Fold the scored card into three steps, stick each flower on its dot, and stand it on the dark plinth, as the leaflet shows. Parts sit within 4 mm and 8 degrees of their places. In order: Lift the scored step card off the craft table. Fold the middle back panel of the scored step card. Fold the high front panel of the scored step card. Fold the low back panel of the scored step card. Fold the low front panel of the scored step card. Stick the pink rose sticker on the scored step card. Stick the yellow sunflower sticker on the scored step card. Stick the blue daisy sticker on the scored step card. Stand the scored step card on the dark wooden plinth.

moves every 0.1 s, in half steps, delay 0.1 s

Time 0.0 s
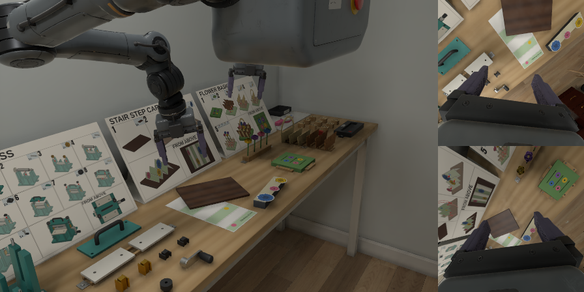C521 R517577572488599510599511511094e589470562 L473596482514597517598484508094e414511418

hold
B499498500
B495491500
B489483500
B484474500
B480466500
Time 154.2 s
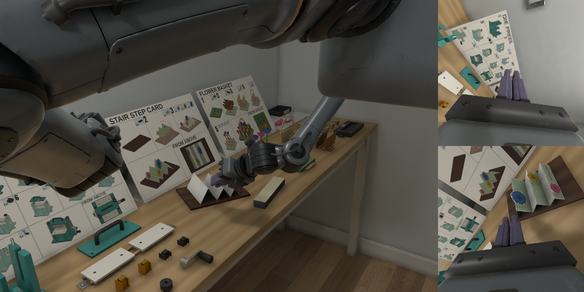C521 R491624505439556555579550536007e587550515 L419561416441530575509411544006e463507294

R515450485e489478515
R511464490
R507478494
hold
hold
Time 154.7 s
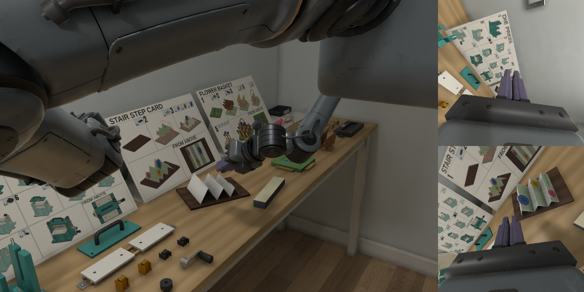C521 R496612501439556555579550536007e586545518 L419561416441530575509411544006e463507294

hold
hold
hold
hold
hold
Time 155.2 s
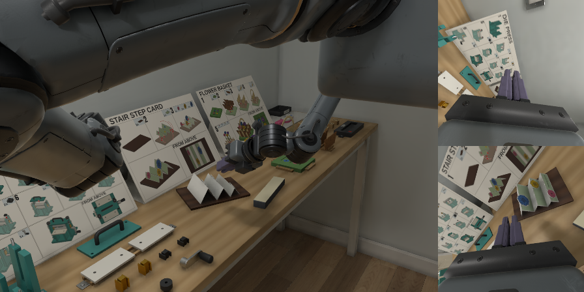C521 R496612501439556556579550536007e586545518 L419561415441530574509411544006e463507294

hold
hold
hold
hold
hold
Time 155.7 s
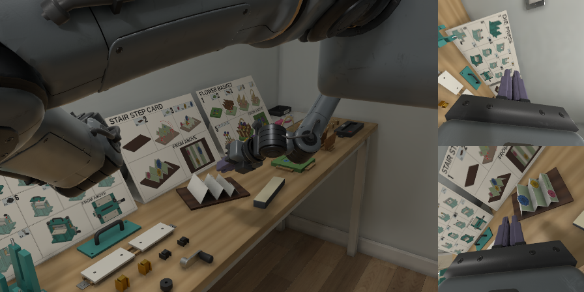C521 R496612501439556556579550536007e586545518 L419561415441530574509411544006e463507294

done
